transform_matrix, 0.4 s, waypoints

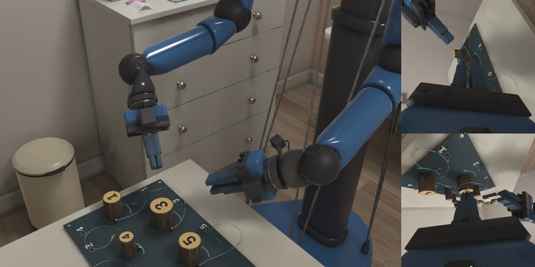R 542 -40 883, 27 70 -67, -92 39 4, 2. L 482 88 875, 49 -75 -44, -24 37 -90, 13. Base. Camera 958 626 1491, -52 -64 -56, -77 63 0
right matrix: -0.284 -0.921 0.267 0.542 -0.604 0.388 0.696 -0.040 -0.745 0.036 -0.666 0.883; gripper: 0.002
left matrix: -0.840 -0.239 0.487 0.482 -0.543 0.369 -0.754 0.088 0.001 -0.898 -0.440 0.875; gripper: 0.013
base: 0.000 0.000 0.000

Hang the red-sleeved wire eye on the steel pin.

right matrix: -0.386 -0.874 0.295 0.605 -0.695 0.486 0.531 -0.027 -0.607 0.000 -0.795 0.864; gripper: 0.000
left matrix: -0.839 -0.334 0.430 0.453 -0.544 0.509 -0.667 0.133 0.004 -0.794 -0.609 0.886
base: 0.000 0.000 0.001
